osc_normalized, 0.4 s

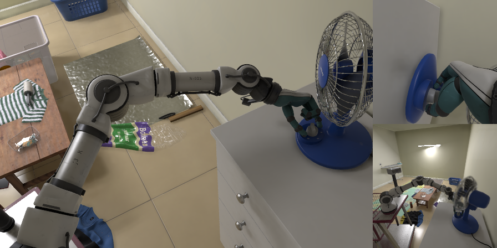R 1032 -298 1001, -21 -83 -51, 97 -24 -1, 26, tips 15 19 124, 15 75 126, 6 43 74, -10 40 66. Camera 395 -541 1751, 41 52 -75, 72 -69 -9

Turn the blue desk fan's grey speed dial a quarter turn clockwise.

[-0.009, 0.229, 0.140, 0.000, 0.000, 0.000, 0.17, 0.000, -0.032, 0.000, 0.000, 0.029, 0.000, 0.000, 0.000, 0.000, 0.000, 0.000, 0.000]
